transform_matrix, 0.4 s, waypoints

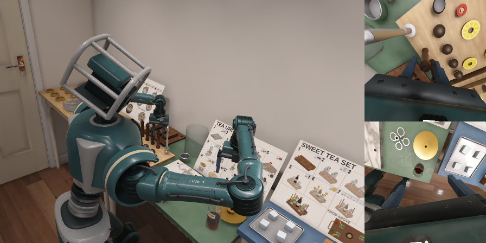R 439 -233 285, 0 1 -100, 67 -74 0, 110. L 448 408 117, -1 0 -100, -84 54 1, 43. Base. Camera -192 -808 907, 49 74 -45, 85 -52 7
right matrix: 0.741 0.671 0.004 0.439 0.671 -0.741 0.005 -0.233 0.007 -0.001 -1.000 0.285; gripper: 0.110
left matrix: -0.541 -0.841 -0.006 0.448 -0.841 0.541 0.000 0.408 0.004 0.005 -1.000 0.117; gripper: 0.043
base: 0.000 0.000 0.000

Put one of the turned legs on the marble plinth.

right matrix: 0.741 0.671 0.004 0.439 0.671 -0.741 0.005 -0.233 0.006 -0.001 -1.000 0.285
left matrix: -0.541 -0.841 -0.006 0.448 -0.841 0.541 -0.001 0.408 0.004 0.005 -1.000 0.117; gripper: 0.000
